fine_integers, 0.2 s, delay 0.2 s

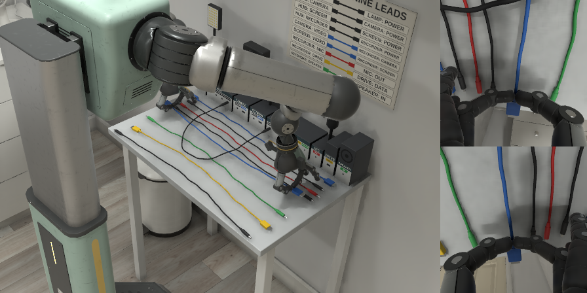R 433 -317 40, 9 -16 -98, 99 -8 10, 0, tips 0 -11 129, 23 84 143, 0 6 131, -23 84 142. L 472 245 38, 11 15 -98, -99 7 -10, 0, tips 0 11 129, 23 -83 142, 0 -6 131, -23 -87 141. Base. Camera -633 -1021 1156, 58 54 -61, 70 -72 2
43306,-31672,3980,21813,20030,-713,0,0,-1071,12853,2303,8410,14287,0,643,13069,-2303,8439,14151,47200,24537,3795,-20241,21516,549,0,0,1098,12851,2303,-8306,14238,0,-625,13061,-2303,-8700,14118,0,0,0

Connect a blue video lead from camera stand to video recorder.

40521,-31339,5010,21465,20415,-670,0,0,-570,12596,2303,8067,14435,0,-265,12465,-2303,7792,14494,44506,24656,4832,-19858,21879,519,34,0,551,12547,2303,-7775,14501,0,310,12504,-2303,-8711,14116,-12,1,0
